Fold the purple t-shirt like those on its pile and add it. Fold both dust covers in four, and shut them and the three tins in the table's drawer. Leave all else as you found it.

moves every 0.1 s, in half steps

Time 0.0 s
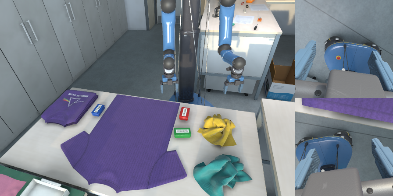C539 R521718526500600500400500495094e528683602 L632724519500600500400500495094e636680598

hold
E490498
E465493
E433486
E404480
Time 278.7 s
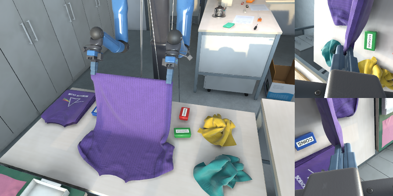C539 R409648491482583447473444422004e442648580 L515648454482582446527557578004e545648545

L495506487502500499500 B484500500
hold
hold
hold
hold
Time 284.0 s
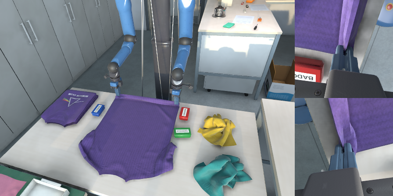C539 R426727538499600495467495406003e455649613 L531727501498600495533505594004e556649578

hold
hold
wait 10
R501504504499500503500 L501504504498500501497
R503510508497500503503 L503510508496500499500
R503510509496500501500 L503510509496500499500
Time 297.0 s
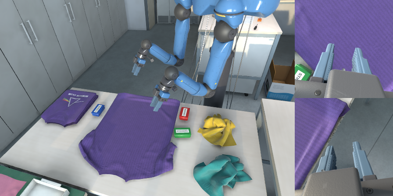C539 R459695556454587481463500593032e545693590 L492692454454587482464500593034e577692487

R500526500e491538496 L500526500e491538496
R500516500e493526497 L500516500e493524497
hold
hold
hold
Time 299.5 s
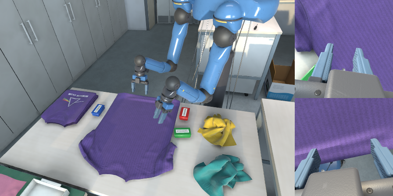C539 R469714521491597479407499536090e530694576 L497698435463591480449498586037e571695480

R519540462503490497500 L508502473503494499500
R521548463501498498504 L508502473501494498500
R519548473 L508502473501494496500
R517540485 L508502473501492496500
R513532499 L507504472501492496500
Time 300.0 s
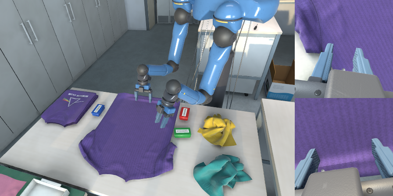C539 R474725513494598481405500532094e533695575 L499699428466592480445498583037e569694477

R508526512 L507504472503494497503
R505518519 L509502471503494497500
R508510524 L509502471501492496500
R509502525 L509502471501492496500
R509500527 L508502473501494496500
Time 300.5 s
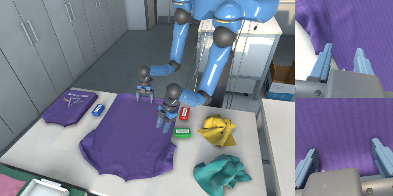C539 R476730517494598481405500532094e537697580 L501700420471594480439498579040e567693472

R508500529 L508502473501494496500
R510500530 L509502471501492496500
R512500530 L507502472503492499500
R511500532 L507502472503494499500
R509500532 L508502473501494496500
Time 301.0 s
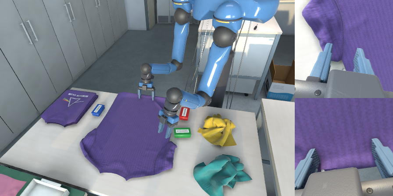C539 R479730526494598480405500532094e542698585 L503701412475595481433497575040e565691468

R510502530 L508502473501492496500
R509502527 L507502472501492496500
R509500527 L508504475501494496503
R509500527 L508502475501494498500
R509500525500498500497 L508502475503494499500
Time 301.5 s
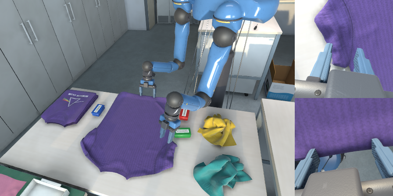C539 R482731534494598480405500532094e547698590 L505702404479596481429498570040e564690464

R509498525497500501500 L508502475503494497500
R511496526495500502500 L507502477501494496500
R516490526492500503500 L507500477501494498500
R518484524492500503494 L506502479501494498500
R519480518492500503500 L506502479501494498500
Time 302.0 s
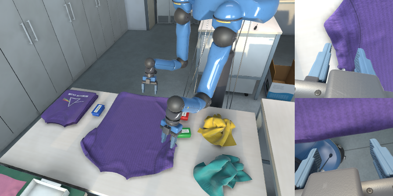C539 R485728541492596475405500532088e554698595 L507703398482597482425499566043e562688460

R518480509492500503495 L506500479501496498500
R519480501493500502500 L505500481501496496500
R519480495493500502495 L505502483501496496500
R519482490 L505502483503496499500
R519482486496500500496 L505502483503496499500
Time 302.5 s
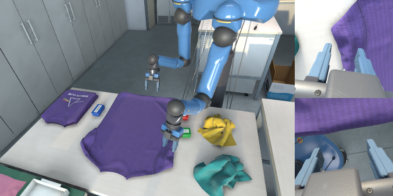C539 R491723541489595469405500532078e559698598 L509703392486597483422499562043e561685456

R517480483493500502500 L504500484501496498500
R518480481495500502496 L503500486501496498500
R516484481496500500500 L504500489500496500500
R514486482 L504500489
R509490488497500501500 L502500494501498498500
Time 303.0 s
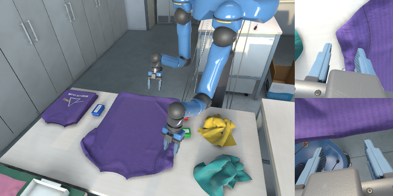C539 R495718536488593465405500532070e560698599 L510704388487598483420500560043e561684454

hold
L499500502500500500500
hold
R504500500500500500496
R522502487
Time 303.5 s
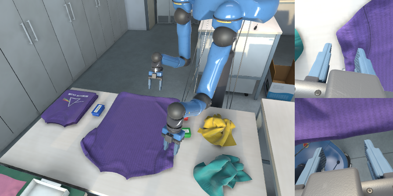C539 R496718535488593464405500532070e560698600 L510704388488598483420500559043e560684454

R542502476500500500489
R559502465498500499500
R573504458498500499492
R580504456497500501500
R583504453496498500493
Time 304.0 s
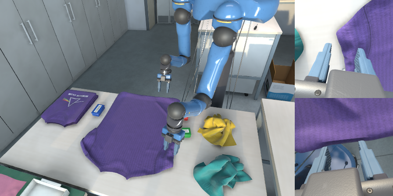C539 R513719525487592464405500532051e561697607 L510704388488598483420500559043e560684454

R581506452
R575504457498500499496
R566502464498500499500
R553502469
R529502481
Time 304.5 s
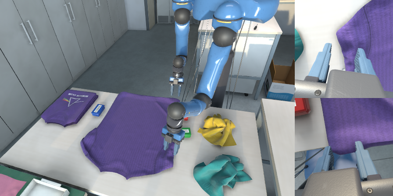C539 R532720514487592462405500532040e555697609 L510704388488598483420500559043e560684454

hold
hold
hold
R500502496503500499500 L500514500500498500500
R498506488508500497497 L500528500
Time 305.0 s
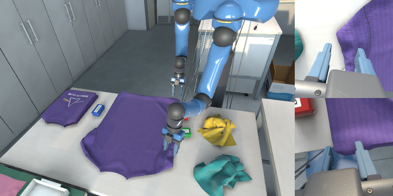C539 R533720513488592463405500532040e554697607 L510705388488598483419500559043e561684454

R497508481512500496500 L500540500500496500500
R495510481514500497500 L500544500500494500500
R496514483515500495500 L499546502500494500500
R496516488515500495500 L501548503500494500500
R498516493512500496500 L501546503
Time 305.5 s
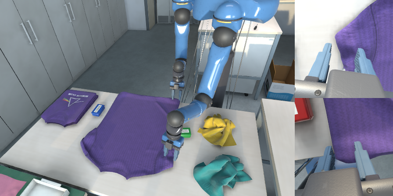C539 R532724509492596475405500532037e552699595 L510717388489598483416500555043e563687458

R500516496510500497500 L499542502498498499500
R499516497506500496500 L500538500
R498516499503500497500 L500532500
R500516500503500499500 L500526500
R500514500 L499520502
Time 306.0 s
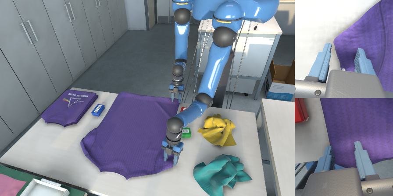C539 R531728508494598480405501532037e551699592 L509727389489598482416501554043e564688460

R500508500502500501500 L499510502
hold
R500500500500500500497
R500498500500500500508
hold
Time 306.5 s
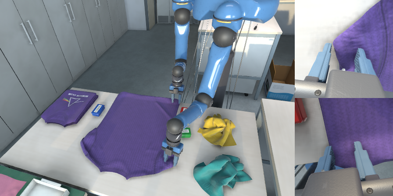C539 R532729508494598482405500532034e551699592 L509729389489598482416501554043e565688460

hold
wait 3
R500502500 L500502500
R500504500 L500504500
R500506500 L501506498
R501506498 L501506498
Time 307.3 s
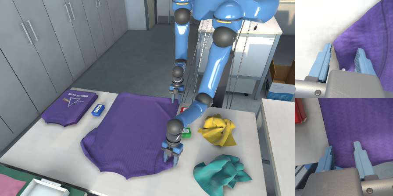C539 R532730508494598482405500532035e551699592 L509730389489598482416501554043e565688460

R501506498 L498506499
R501506498 L498506499500498500497
R500508500 L501506498500498500496
R498510499 L501506498500500500509
R498508499500500500493 L498506499500500500490
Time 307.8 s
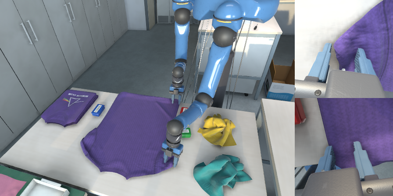C539 R531731508493598482405500532035e551698592 L509731388489598482416500554043e565688460

hold
L499506497500500500493
hold
R501508498499500497504 L500506500
hold
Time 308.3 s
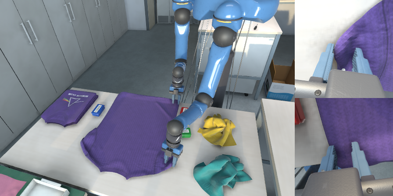C539 R531731508493598481405499532028e551699592 L509731388488598482416499554035e565688460

L501508498
R501506498
R500506500501500498493 L500508500501500498490
R497508501 L497508501501500498490
R496508500499500497490 L495508502501500498490
R493506502 L494508504499500497490
R495508502501500498490 L495508502499500497490
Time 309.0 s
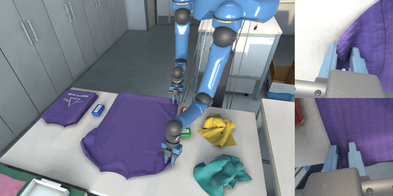C539 R531731508494598481405500532019e551699593 L508731389489598482416500554025e564688460

R493508502501500498491 L494508504
R495508502501500498495 L494508504500500500491
R493508502500500500495 L494508504500500500492
R492506503500500500495 L494508504
R490508503 L492508503
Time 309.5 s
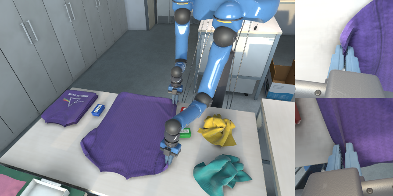C539 R529731508494598481405500532010e551699593 L507731390489598482416500554007e564688460

R490508503 L492508503
R493508502 L491508505
R495508502
hold
R497506501500500500490
hold
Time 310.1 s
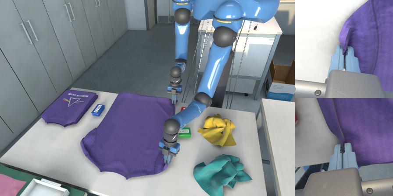C539 R528731509494598481405500532005e551699593 L505731390489598482416500554006e563688460

R497508501
hold
hold
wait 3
R497498501498500499500 L497500503500500500500
R495488502494500498500 L495490502497500501500
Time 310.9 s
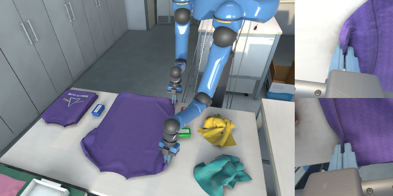C539 R528731509494598480405500532004e551699593 L505731391489598482416500554006e563688461

R495476502492500499500 L493482502495500502500
R496468505490500498500 L494474504494500504500
R497466507488500497500 L494470504494500504500
R495464507487500499500 L490468503494500504500
R491464505486500497500 L486468503494502504500
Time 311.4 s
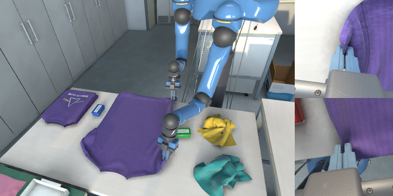C539 R527723510495596472405505532004e553698597 L503725391486596478416500554006e563689462

R489466506487502495500 L485468505494502504500
R487466510487502495500 L483468506492502503500
R487466510487502495500 L480468507491502505500
R486470509488502493500 L477468508493502506500
R485472511488500493500 L477470508494502504500
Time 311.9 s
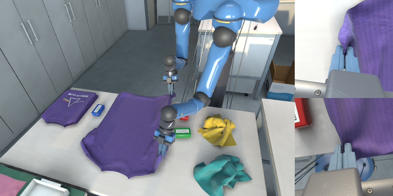C539 R523713512500591459406514532004e554698599 L498715393481594471417500555006e562689463

R486474509489500496500 L476474506494502504500
R486478509491502496500 L478478506494502504500
R486482507493502497500 L481480505
R489486506493500497500 L484484507497500503500
R494492504 L491492505
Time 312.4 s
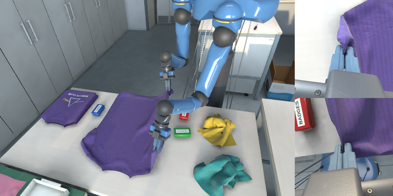C539 R519707515503587451407520531004e556698600 L492709395477592467417500556006e559688464

L497498501
hold
hold
hold
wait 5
R501506498501500496500 L496496500497502501500
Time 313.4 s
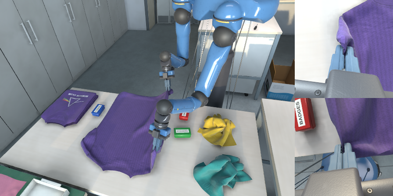C539 R519707515503587450407521530004e556698600 L492709395477592467417500556006e559688464

R501512498502500494500 L490494503
R501516498502500494500 L485494505495502502500
R503518497502500494500 L481494505494502504500
R503518497503500493500 L478496506494500504500
R501518498502498490500 L476496506494500504500
